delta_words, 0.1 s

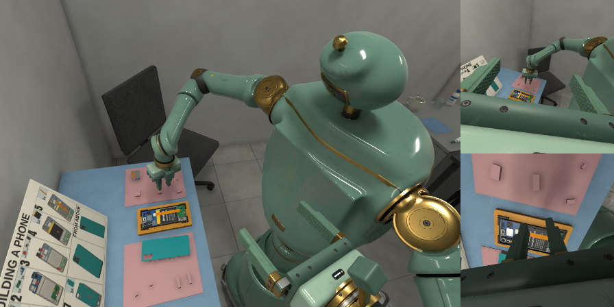R -182 796 622, -10 99 0, 77 8 64, 27. L 104 351 212, -53 9 84, 85 10 52, 110. Base. Camera 898, 6 70 71, 100 -9 0

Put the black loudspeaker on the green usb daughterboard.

R left 7 down 4 away 24 tipaway 3 ccw 8 tipleft 3 open 3 L right 0 B500500500
